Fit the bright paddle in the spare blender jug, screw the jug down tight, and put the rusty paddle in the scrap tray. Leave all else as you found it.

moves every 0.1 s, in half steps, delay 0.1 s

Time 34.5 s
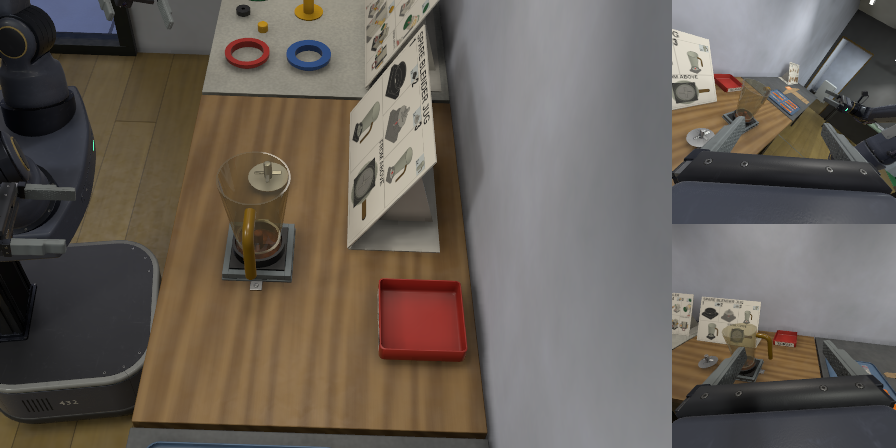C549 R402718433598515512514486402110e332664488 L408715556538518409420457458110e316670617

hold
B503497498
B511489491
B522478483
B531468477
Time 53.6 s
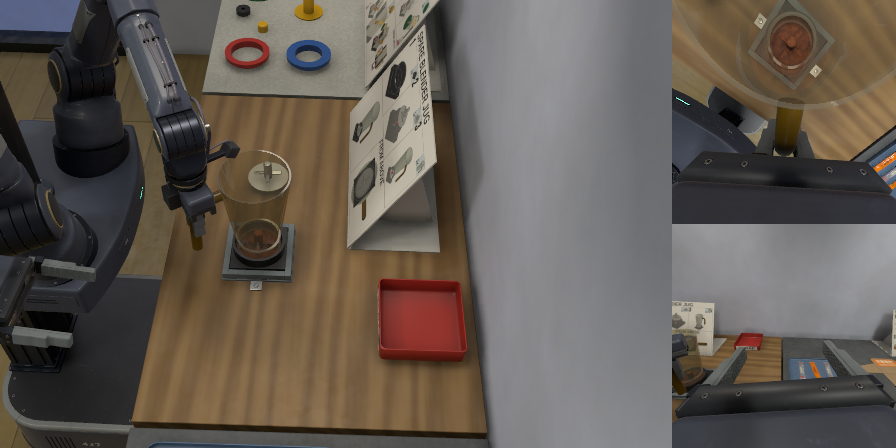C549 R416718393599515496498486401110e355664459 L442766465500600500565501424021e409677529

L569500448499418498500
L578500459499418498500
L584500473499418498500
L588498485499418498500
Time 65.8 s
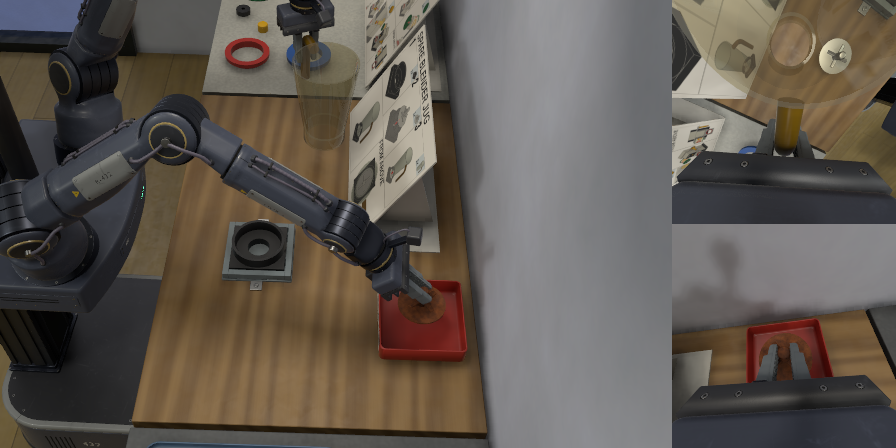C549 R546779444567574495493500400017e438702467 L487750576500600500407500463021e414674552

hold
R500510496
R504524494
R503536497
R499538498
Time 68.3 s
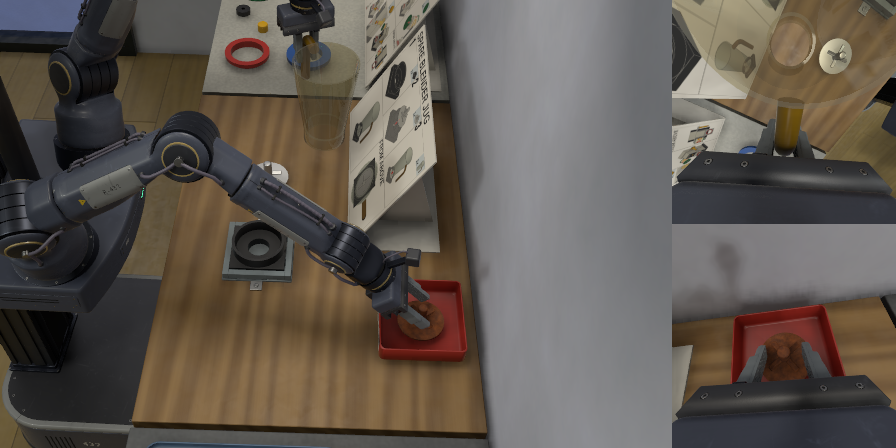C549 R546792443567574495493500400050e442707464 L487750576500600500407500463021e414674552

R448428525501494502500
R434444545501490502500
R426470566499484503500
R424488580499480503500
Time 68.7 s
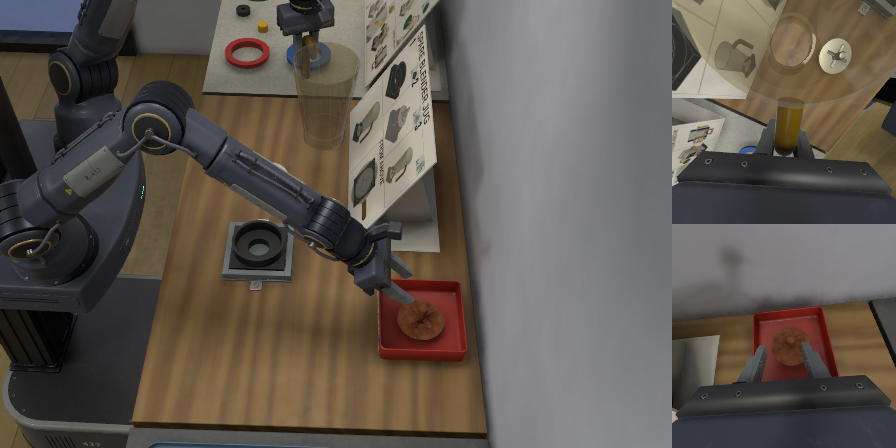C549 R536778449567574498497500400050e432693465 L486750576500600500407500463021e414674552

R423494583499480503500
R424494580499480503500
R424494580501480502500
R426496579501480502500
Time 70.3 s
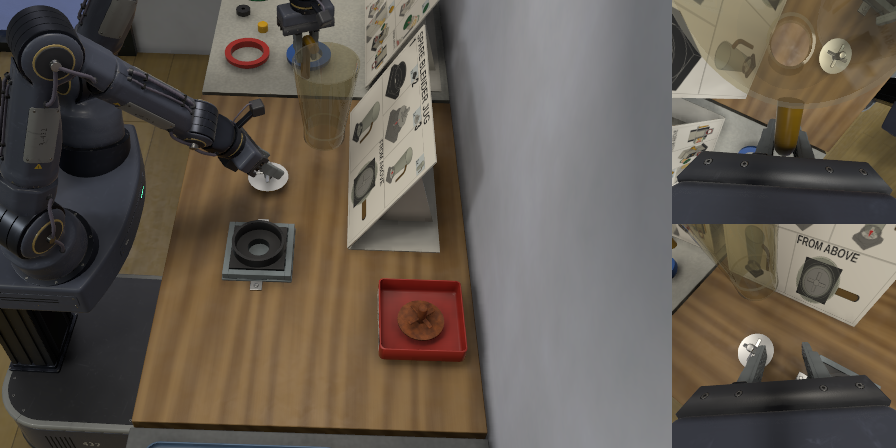C549 R470773520552578534555500417050e393669475 L487750577500600500407500463021e414674552

R456514544500488500500
R474516525500492500500
hold
hold
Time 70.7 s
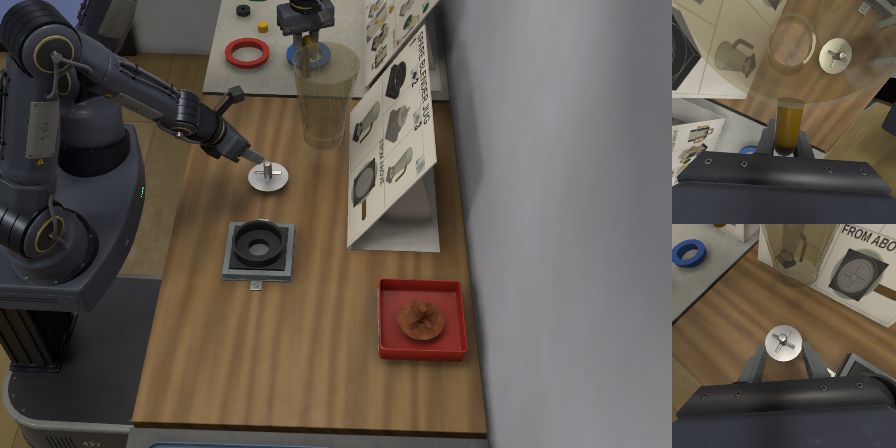C549 R460776530549578539563500422050e392669477 L487750577500600499407500463021e414675552

hold
R497498499
hold
hold
R509522509
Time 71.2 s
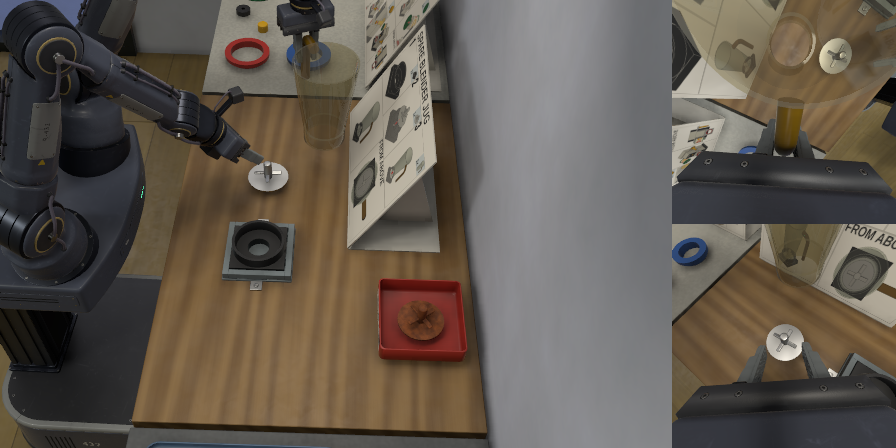C549 R460776531548578539563500422050e393669477 L487750577500600499407500463021e414674552

R519548518
R528562523e577540520
R528562525e572544525
R522548521e558540518
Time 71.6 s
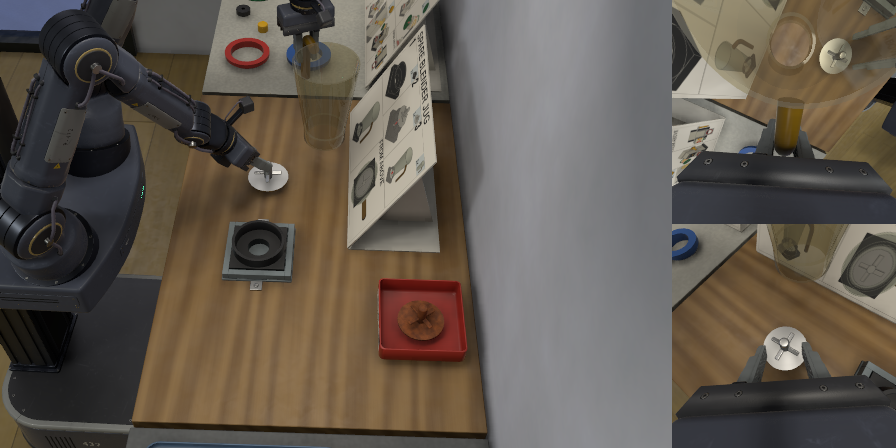C549 R464787535548579539563500422050e404674480 L487750577500600499407500463021e414675552

R517536514
R508518508
hold
hold
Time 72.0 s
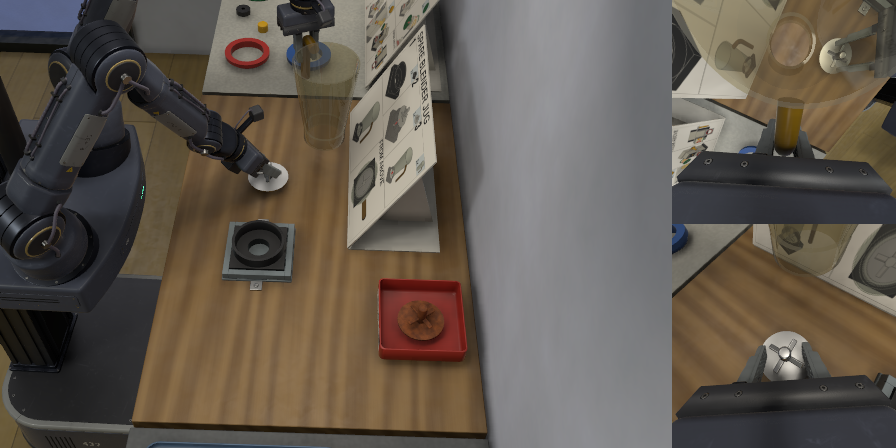C549 R468794538548578539563500422050e413681483 L487750577500600499407500463021e414675552

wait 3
R499498498500500500460
R499498498500500500460
R497498499500500500460
hold
R497498499500500500460
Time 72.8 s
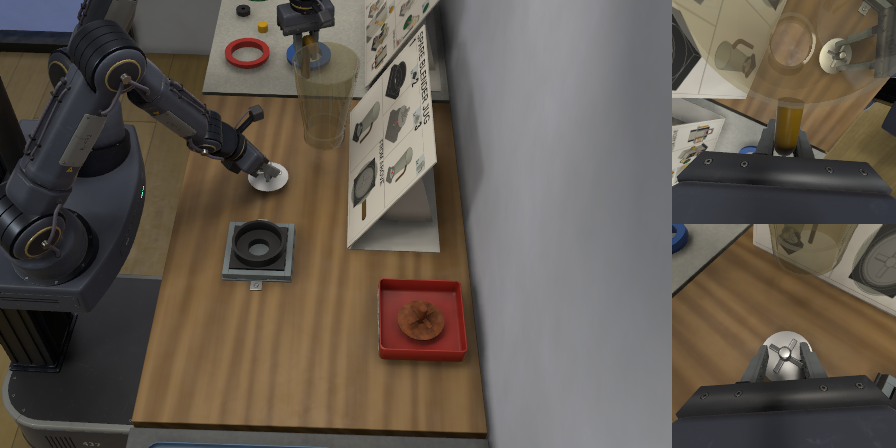C549 R468794538548579539563500422037e413681483 L487750577500600499407500463021e414675552

R499498498500500500470
hold
hold
R497494499
R497468499
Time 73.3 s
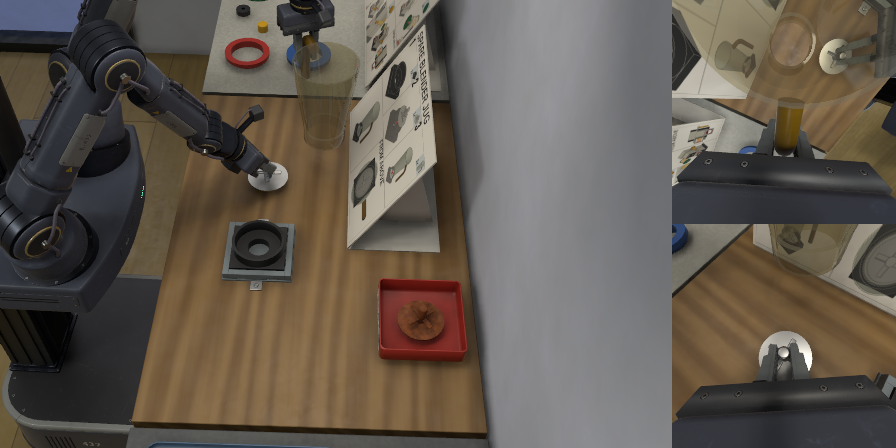C549 R468794538548579539563500422017e412681483 L487750577500600499407500463021e414675552

R498438496
R498418486
R497414469501496497500
R496446436500492500500
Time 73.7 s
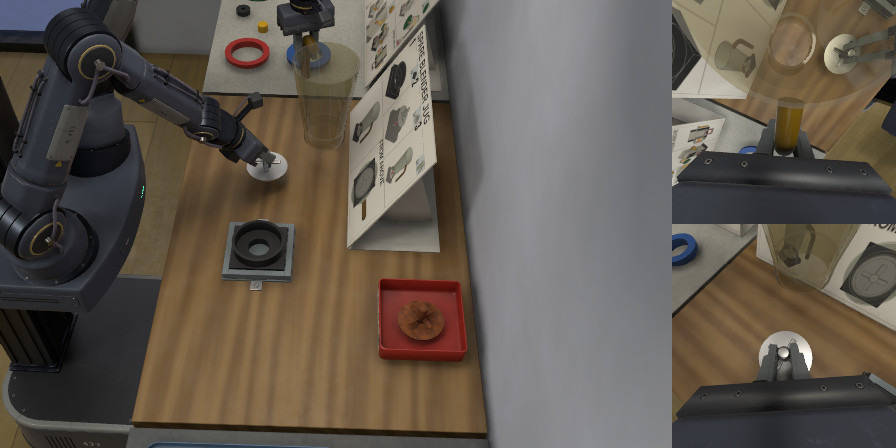C549 R468782536548579539563500422017e402674483 L487750577500600499407500463021e414675552

R497480405500490500500
R498496392500490500500
R496496392500488500500
R494498393500488500500
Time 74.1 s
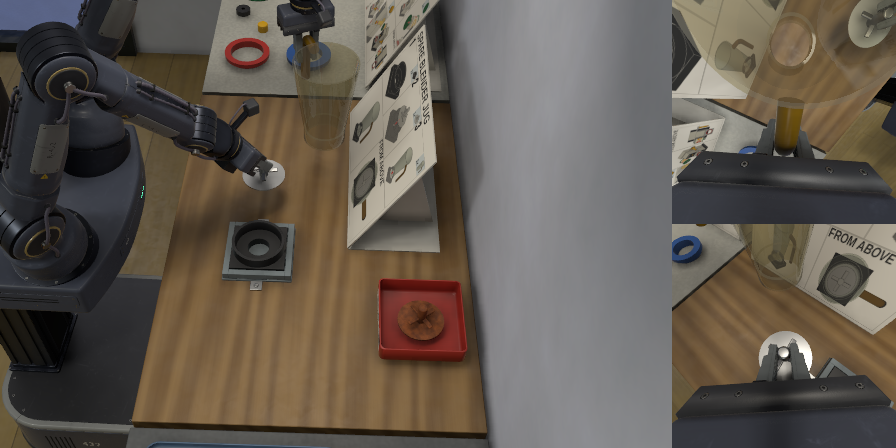C549 R467776519545579542568500427017e401670462 L487750576500600499407500463021e414675552

R495498395500488500500
R495502401500490500500
R495508406500490500500
R497518434500492500500
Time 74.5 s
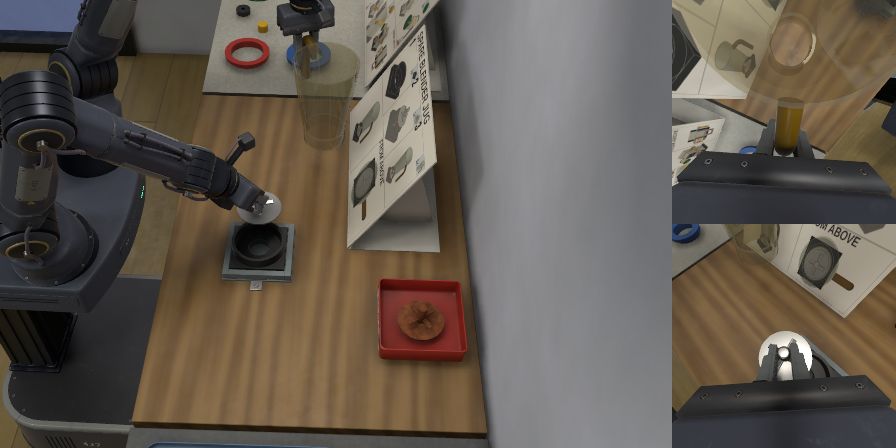C549 R466776496541579546575500433017e399671438 L487750576500600499407500463021e414675552

R497526460
R497518484
R498506495
hold
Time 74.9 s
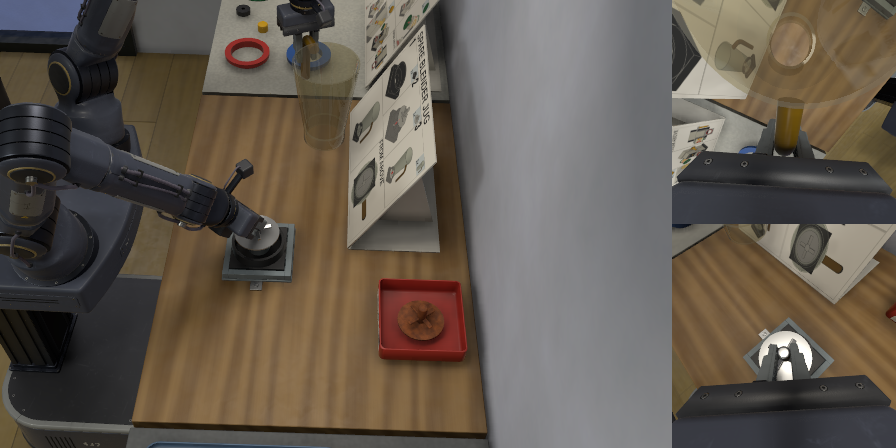C549 R466780486539579548577500436017e400675429 L487750576500600500407500463021e414675552

hold
hold
R499514498
R501528497
R500534500
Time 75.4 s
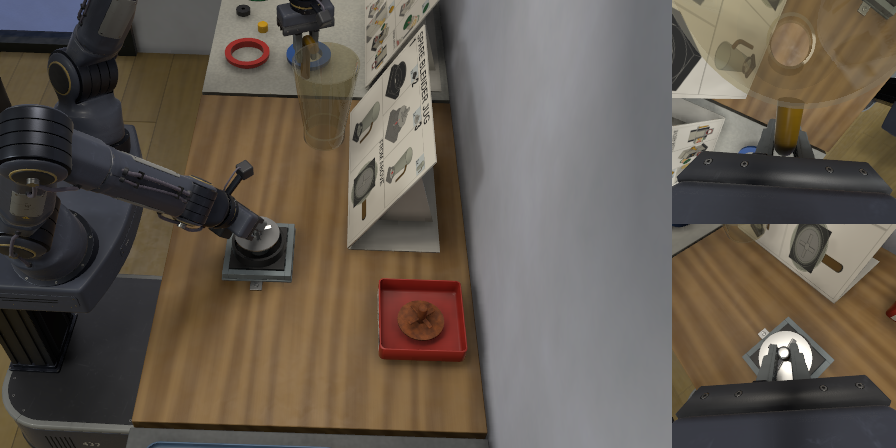C549 R466782486540579547577500436017e402676428 L486750576500600500407500463021e414675552

R498534501
R497526499
R497518499
R498510501
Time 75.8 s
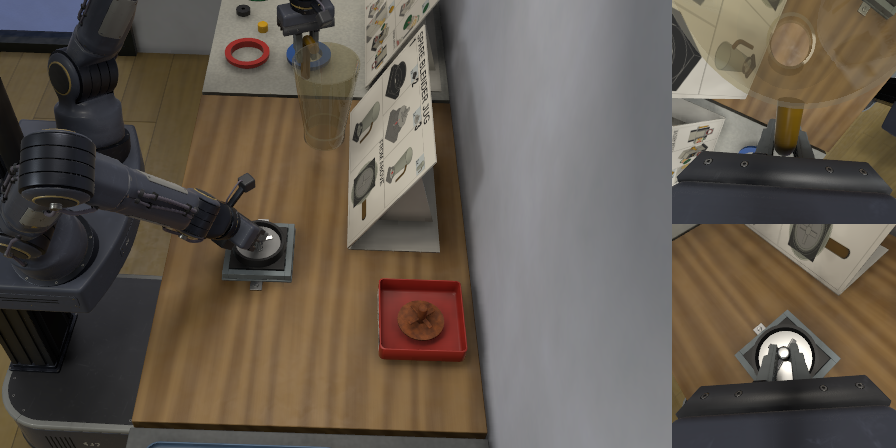C549 R466789486540579547577500436017e408681423 L487750576500600500407500463021e414675552

R498502501
hold
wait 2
R498500501500500500533
hold
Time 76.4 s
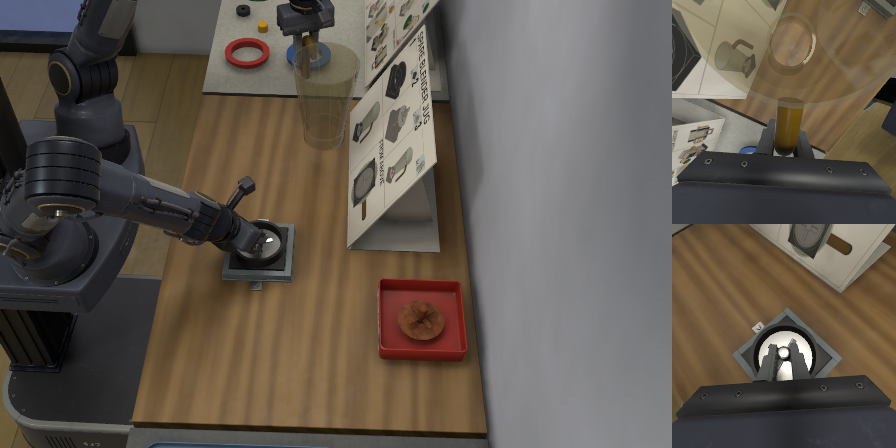C549 R466790486540579547577500436017e410683422 L487750576500600500407500463021e414675552

hold
hold
R497498499
hold
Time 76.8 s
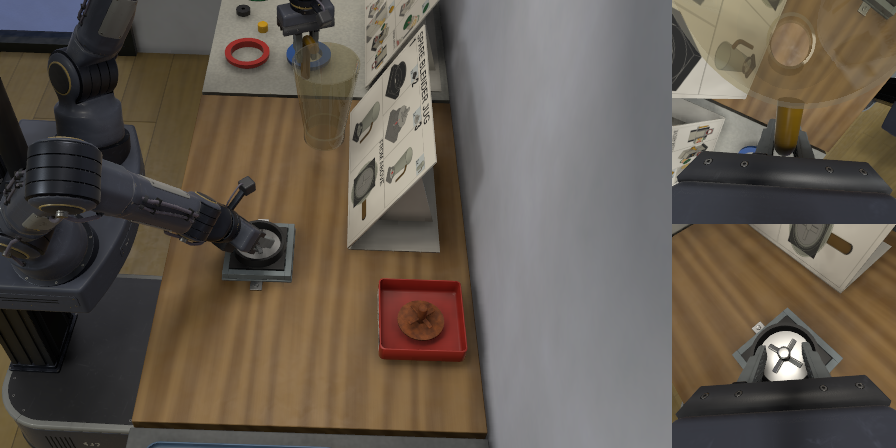C549 R466791486540579547577500436050e410683422 L487750576500600500407500463021e414675552

R494484496 L491496484497502499500
R489460490 L481494458497504499500
R486440473500504500500 L470494432497506499500e468486468
R485432456500512500500e416454513 L462494414497508499500e460484463
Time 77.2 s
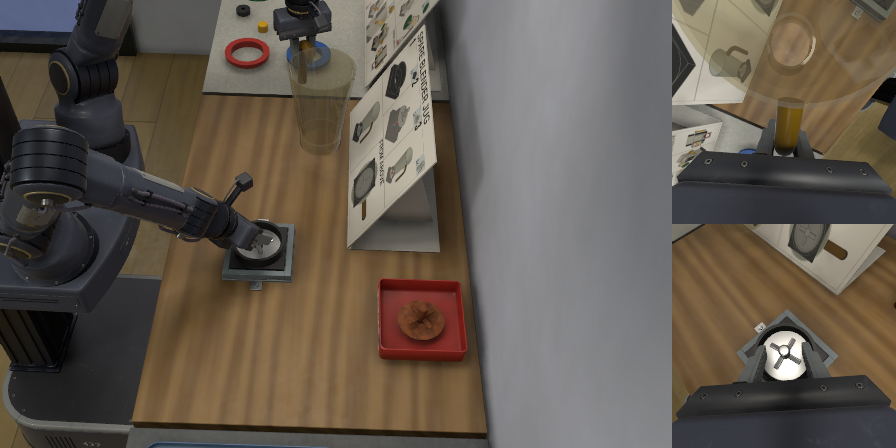C549 R465785484540579547577500436050e406679424 L484750571500600500406500465021e412673550

R490448443500522500500e424468506 L458494405497510499500e454482470
R499474435500530500500e447482504 L457494403497510499500e453484477
R506492434500532500500 L458496405496508500500e458488479
R507498433500534500500 L460496404496508500500e460490479
